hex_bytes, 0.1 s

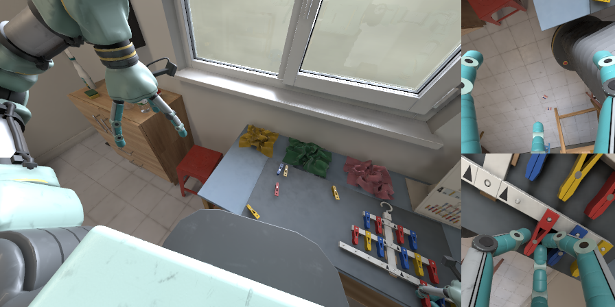R 608 649 -36, -7 100 4, 87 8 -49, 14, tips 0 -19 147, 9 9 144, -9 9 143. L -199 256 310, 0 100 0, 96 0 -28, 142, tips 0 82 147, 71 -41 147, -71 -41 147. Base. Camera 675, 0 76 65, 100 0 0

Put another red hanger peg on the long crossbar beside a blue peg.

8168137897B47E7801DA38007E77F58168108027E2802800800800800800800800000800800800800800800800800800800800800
